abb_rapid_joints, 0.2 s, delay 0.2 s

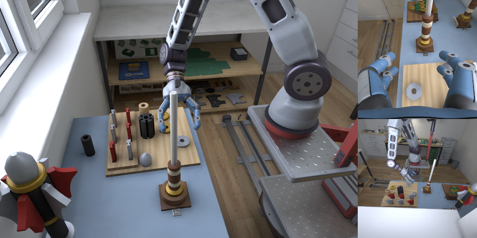R joints 28 33 127 53 63 -70, 683 -2 145, 3 79 -61, 100 -4 -1, 92, tips 18 -54 146, 18 54 147, -18 54 147, -18 -54 146. Torso joints 365. Base. Camera 790 617 686, -13 -77 -63, -99 16 1
MoveAbsJ [28.0,32.9,127.4,53.2,62.8,-69.6], vmax, fine, tool0;
g_MoveTo 91.5;
Set_thumb [18.4,-54.0,146.5];
Set_index [18.4,53.6,146.6];
Set_middle [-18.4,53.5,146.5];
Set_ring [-18.4,-53.5,146.3];
Set_torso [364.5];
Set_base [0.0,0.0,0.0];

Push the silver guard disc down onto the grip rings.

MoveAbsJ [34.3,40.1,124.6,48.1,61.3,-75.0], vmax, fine, tool0;
g_MoveTo 91.9;
Set_thumb [18.4,-53.7,146.4];
Set_index [18.4,54.0,146.5];
Set_middle [-18.4,53.9,146.5];
Set_ring [-18.4,-54.0,146.3];
Set_base [0.0,0.2,0.0];
